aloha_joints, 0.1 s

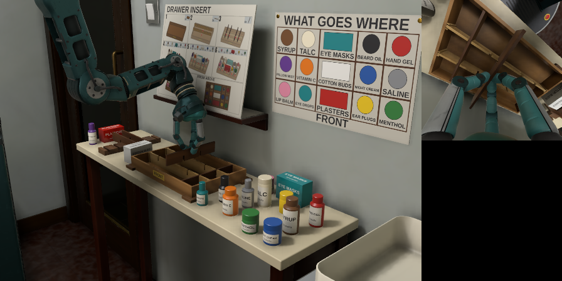R joints -13 7 95 -40 -97 -101, 429 11 914, 0 1 -100, -30 95 1, 0, tips 0 -12 153, 6 3 151, -6 3 151. Torso joints 826. Base. Camera -54 -1131 1335, 41 86 -31, 90 -44 -1
[-0.230, 0.116, 1.664, -0.694, -1.686, -1.763, 0.00, 0.000, -0.012, 0.153, 0.006, 0.003, 0.151, -0.006, 0.003, 0.151, 0.826, 0.000, 0.000, 0.000]

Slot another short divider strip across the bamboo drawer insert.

[-0.194, 0.141, 1.606, -0.704, -1.675, -1.725, 0.12, 0.000, 0.012, 0.138, -0.016, -0.011, 0.133, 0.016, -0.011, 0.133, 0.826, 0.000, 0.000, 0.000]
